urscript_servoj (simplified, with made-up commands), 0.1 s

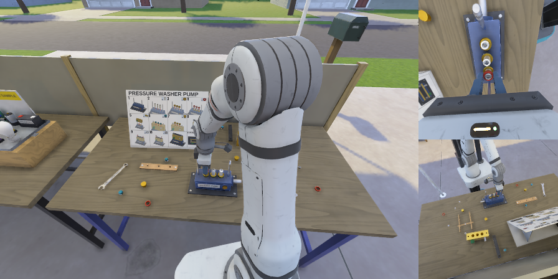R joints -10 15 127 0 37 115, 452 68 120, 1 0 -100, -97 26 0, 22. Torso joints 466. Base. Camera 5 135 703, 73 -13 -67, -18 -98 0
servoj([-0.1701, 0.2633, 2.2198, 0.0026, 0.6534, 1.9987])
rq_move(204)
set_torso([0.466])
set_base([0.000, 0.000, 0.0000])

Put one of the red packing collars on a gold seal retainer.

servoj([-0.1703, 0.2939, 2.2296, 0.0032, 0.6168, 1.9984])
rq_move(255)
